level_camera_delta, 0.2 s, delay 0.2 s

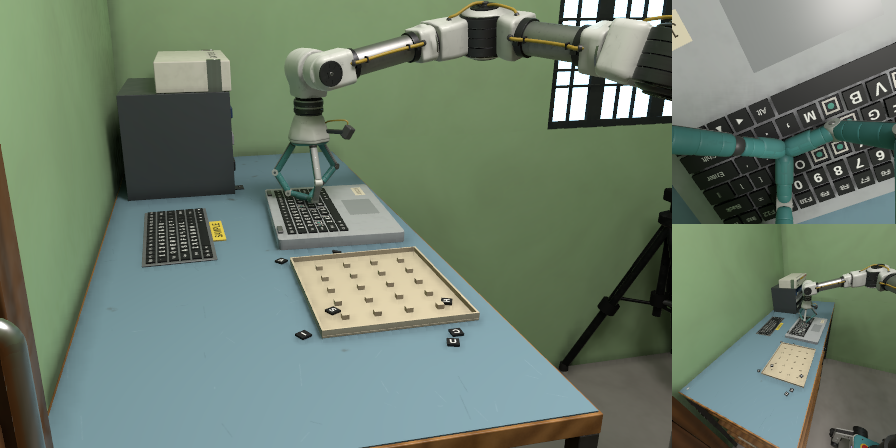R -57 415 1293, -1 100 0, -69 -1 -73, 0, tips 0 -5 165, 5 3 166, -6 4 166. Base. Camera 415, 0 33 95, 100 0 0

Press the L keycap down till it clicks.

R502491500500500499501t500503499i494497498m505496498 B500500500
